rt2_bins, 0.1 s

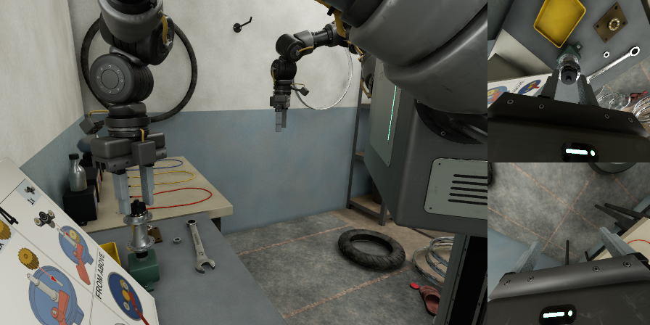R 395 -495 1008, 0 0 -100, 0 100 0, 110. L 541 175 951, 0 0 -100, -28 -96 0, 36. Camera 231 547 1146, 28 -92 -26, -96 -29 1

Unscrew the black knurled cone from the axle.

0 128 128 128 128 128 128 0 128 128 128 128 128 83 171
